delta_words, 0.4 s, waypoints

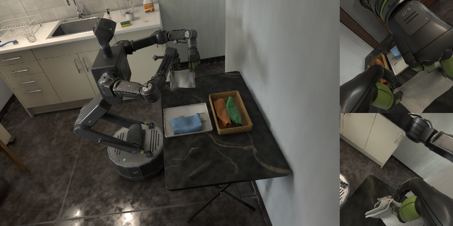R -102 855 1362, 1 100 0, 1 0 100, 8, tips 16 38 123, 23 59 124, 6 62 124, -10 43 56, -22 42 51. L 24 854 1364, -1 100 1, 0 -1 100, 7, tips 17 -37 123, 23 -59 124, 6 -60 124, -10 -43 56, -22 -42 51. Base. Camera 1029, -10 66 74, 99 15 0

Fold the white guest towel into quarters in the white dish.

R right 0 close 8t500508497i499495498m500495498r500500500l500500500 L right 1 down 1 close 7t500490497i500504499m500504498r500500500l500500500 B500500500
